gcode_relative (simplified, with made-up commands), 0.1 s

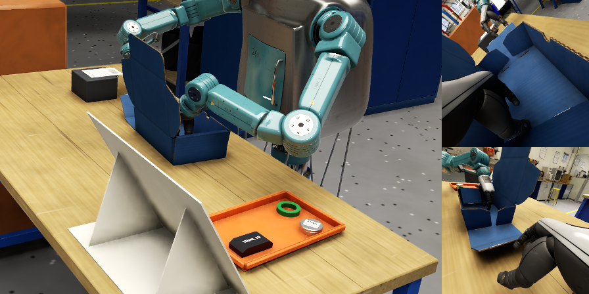R 383 -297 52, -30 46 -84, 75 66 9, 35, tips 15 12 124, 15 80 125, 6 43 74. L 422 40 17, 0 2 -100, -18 98 2, 20, tips 15 -21 124, 16 -68 124, 6 -43 72. Base. Camera 1207 1557 765, -48 -78 -40, -87 48 9

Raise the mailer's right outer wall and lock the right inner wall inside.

T1 G91 G1 X1.0 Y6.1 Z2.8 A4.8 B-3.0 C2.4 S36.4
T2 G91 G1 X0.0 Y0.0 Z0.0 A0.0 B0.0 C0.0 S23.1
